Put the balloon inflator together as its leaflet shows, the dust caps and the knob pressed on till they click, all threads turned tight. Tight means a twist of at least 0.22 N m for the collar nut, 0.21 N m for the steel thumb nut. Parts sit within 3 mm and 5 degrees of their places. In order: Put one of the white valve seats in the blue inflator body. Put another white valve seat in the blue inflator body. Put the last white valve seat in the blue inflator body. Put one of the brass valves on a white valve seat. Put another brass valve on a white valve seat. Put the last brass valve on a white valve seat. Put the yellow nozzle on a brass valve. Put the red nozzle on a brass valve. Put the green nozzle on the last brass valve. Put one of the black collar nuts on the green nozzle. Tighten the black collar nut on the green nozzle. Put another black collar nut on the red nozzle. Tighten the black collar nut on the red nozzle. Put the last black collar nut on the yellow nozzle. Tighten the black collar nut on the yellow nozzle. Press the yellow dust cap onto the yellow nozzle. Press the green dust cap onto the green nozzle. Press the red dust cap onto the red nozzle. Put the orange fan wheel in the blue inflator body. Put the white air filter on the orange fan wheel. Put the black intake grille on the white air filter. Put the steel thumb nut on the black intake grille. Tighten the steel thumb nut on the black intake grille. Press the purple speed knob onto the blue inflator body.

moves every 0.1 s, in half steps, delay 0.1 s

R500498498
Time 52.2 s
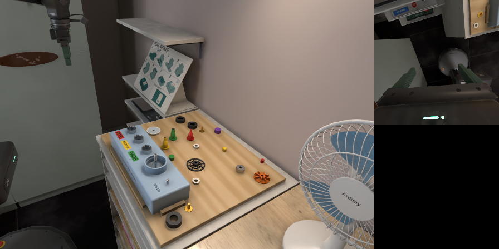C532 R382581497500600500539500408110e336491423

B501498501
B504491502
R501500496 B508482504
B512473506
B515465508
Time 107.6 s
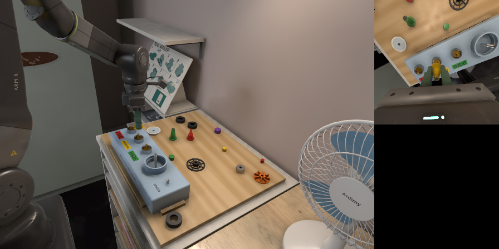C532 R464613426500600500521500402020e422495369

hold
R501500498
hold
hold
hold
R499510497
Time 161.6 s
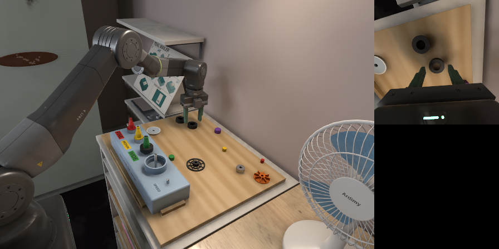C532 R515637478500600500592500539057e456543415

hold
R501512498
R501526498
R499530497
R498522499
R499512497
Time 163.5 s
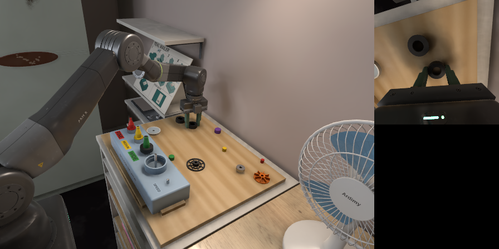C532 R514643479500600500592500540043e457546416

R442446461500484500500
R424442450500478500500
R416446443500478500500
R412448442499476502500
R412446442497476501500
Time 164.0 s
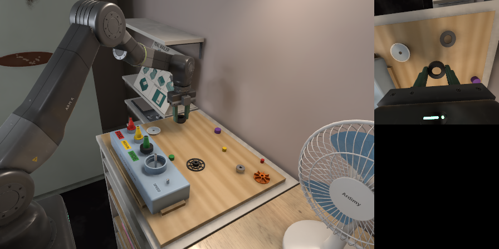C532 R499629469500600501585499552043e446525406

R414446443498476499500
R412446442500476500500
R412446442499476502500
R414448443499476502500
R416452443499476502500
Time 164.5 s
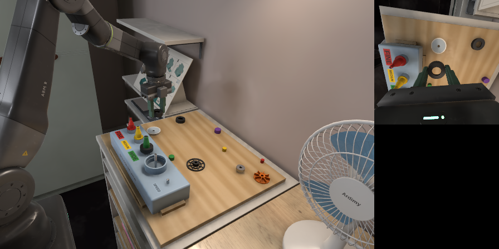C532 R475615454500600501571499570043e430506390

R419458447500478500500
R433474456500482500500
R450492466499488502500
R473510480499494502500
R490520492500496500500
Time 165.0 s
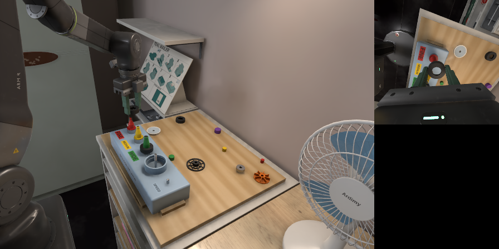C532 R456607441500600501558499582043e419496374

R499516497
R501504498500500500500
hold
hold
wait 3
R500500500
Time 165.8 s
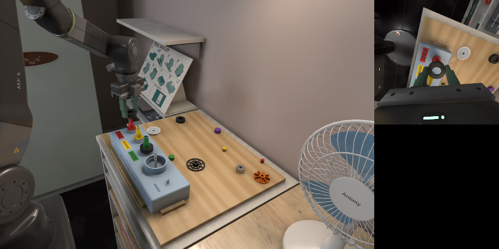C532 R455610440500600500556500583043e419496375

hold
hold
hold
R499514497
R499530497
R499542497
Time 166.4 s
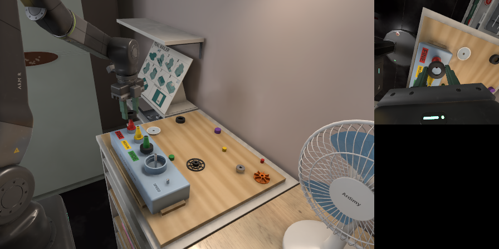C532 R455612441500600500556500583043e419497376

R501548498
R501544498
R501534498
R499524496
R499518496
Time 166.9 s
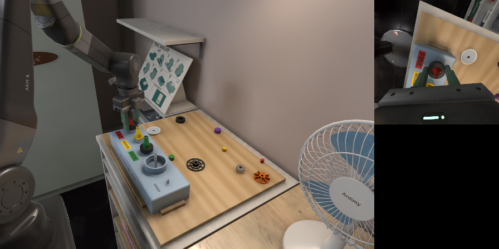C532 R455623441500600500556500583043e421500383

hold
R501504498
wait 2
R501504498500546500500
R501504498500592500500
R501504498500612500500
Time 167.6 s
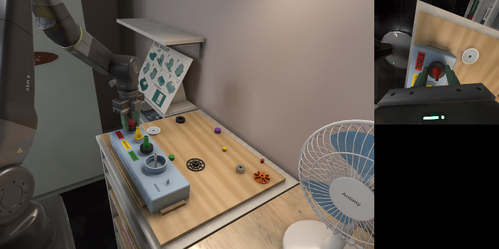C532 R455625441500600500566500575043e421501384

R501504498500614500500
R501504498500614500500
R501504498500614500500
R501504498500614500500
R501504498500614500500
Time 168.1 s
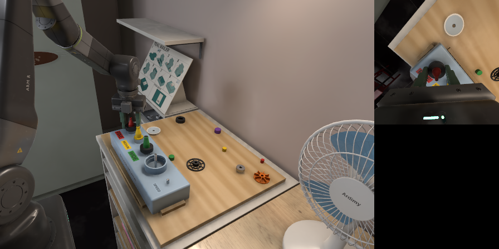C532 R455625441500600500598500481043e421501384

R501504498500614500500
R501504498500614500500
R501502498500614500500
R501502498500614500500
R501502498500614500500
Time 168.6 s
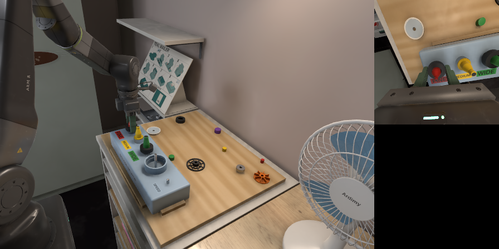C532 R455625441500600500533500406043e421501384

R501502498500614500500
R501502498500614500500
R501502498500614500500
R501502498500614500500
R501502498500614500500
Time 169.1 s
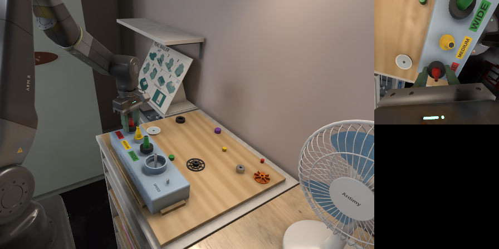C532 R455625441500600500435500424043e421501384

R501502498500614500500
R501502498500606500500
R501502498500568500500
R501502498500526500500
hold
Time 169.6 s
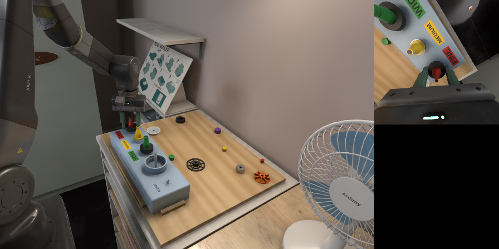C532 R455625441500600500400500504043e421501384

hold
R501502498500502500510
hold
R501502498500500500500
hold
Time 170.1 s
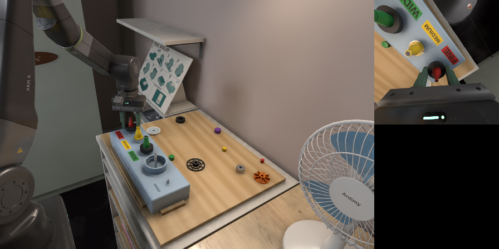C532 R455625441500600500400500507050e421501384

R499498497500492500500
R499496497500450500500
R499498497500406500500
R501500498500384500500
R501498498500380500500
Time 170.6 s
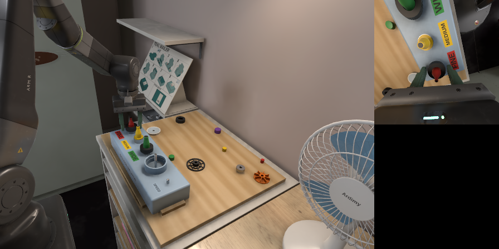C532 R455625441500600500408500461053e421501384

R501498498502378501500
R499498497502378501500
R499498496500380500500
R499498497500380500500
R501498498500380500500
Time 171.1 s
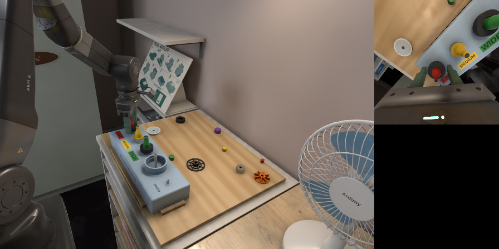C532 R455625441500600500495500400053e421501384

R501498498500380500500
R501500498500378500500
R499500497500378500500
R499498497500380500500
R499498497500380500500
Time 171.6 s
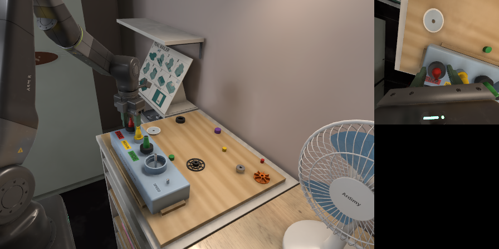C532 R455625441500600500588500452053e421501384

R501498498500380500500
R501498498500380500500
R501498498500378500500
R499498497500378500500
R499500497500380500500
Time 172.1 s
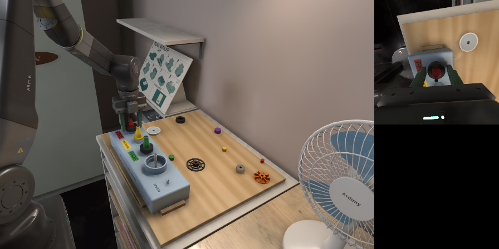C532 R455625441500600500581500559053e421501384

R499498496502380501500
R501498496502380501500
R501498498501380498500
R501500498501378498500
R499498497500378500500
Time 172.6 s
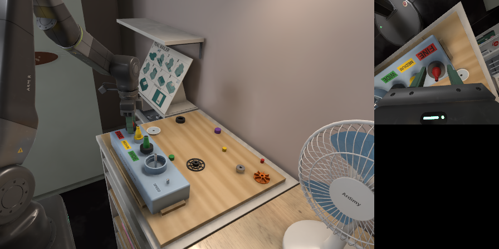C532 R455625441500600500483500599053e421501384

R499498497500380500500
R499498497500388500479
R501498498500428500500
R501498498
hold
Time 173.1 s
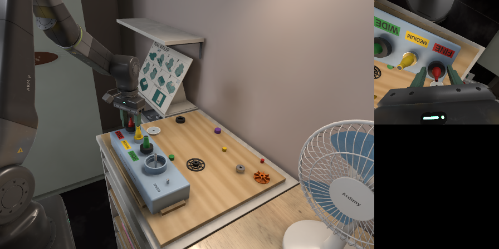C532 R455625441500600500413500550053e421501384

hold
hold
hold
hold
R499500497500550500500
R499500497500600500500
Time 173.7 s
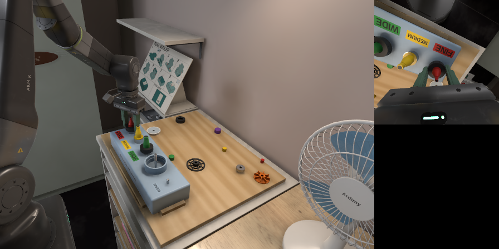C532 R455625441500600500415500553043e421501384

R499500497502618501500
R499500497502620501500
R499500497500620500500
R499500497500620500500
R499500497502620501500
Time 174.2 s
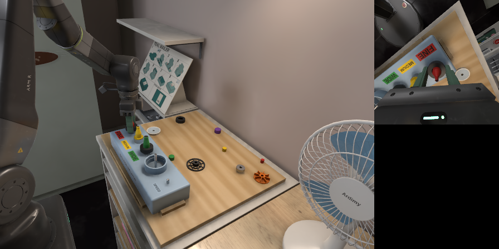C532 R455625441500600500508500600043e421501384

R498500499502622501500
R498500499500622500500
R498500499500620500500
R500500500501620498500
R500500500501622498500
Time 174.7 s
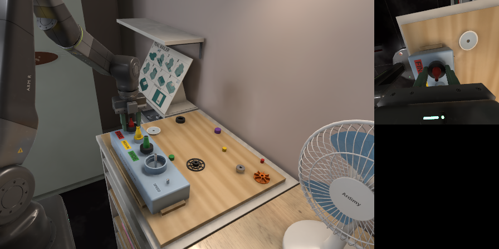C532 R455625440500600500593500536043e421501384

R500500500501622498500
R500500500501620498500
R500500500500620500500
R500500500500620500500
R500500500501620498500
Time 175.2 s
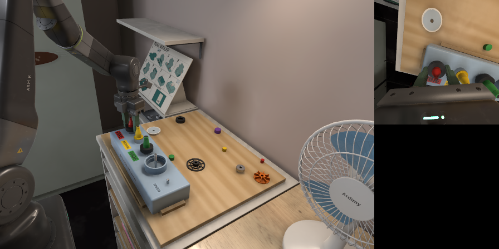C532 R455625440499600500573501431043e421501384

R501500498500622500500
R501500498500622500500
R501500498500620500500
R501500498500620500500
R501500498500620500500
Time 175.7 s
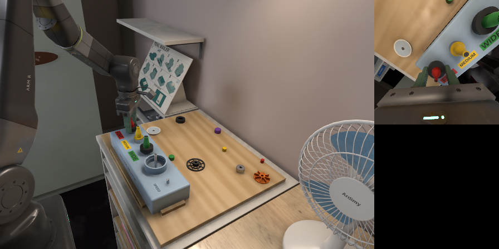C532 R455625441500600501470501405043e421501384

R501500498500622500500
R501500498500622500500
R501500498500620500500
R501500498500612500510
R501500498500572500500
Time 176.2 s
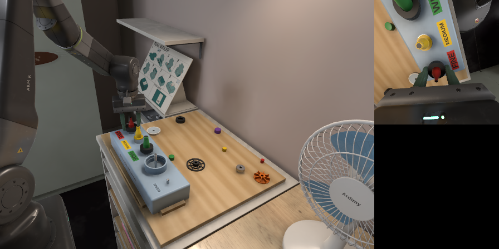C532 R455625441500600500401500485043e421501384

hold
hold
hold
hold
R499498496500450500500
R499500496500402500500
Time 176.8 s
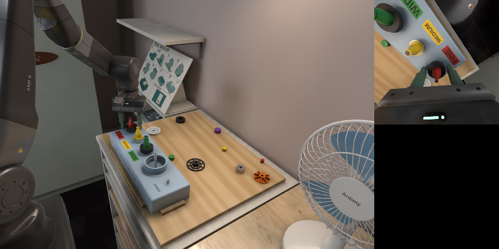C532 R455626441500600500400500506053e421501385

R499500497500382500500
R501498498500380500500
R501498498500378500500
R501498498499378502500
R499498497499380502500
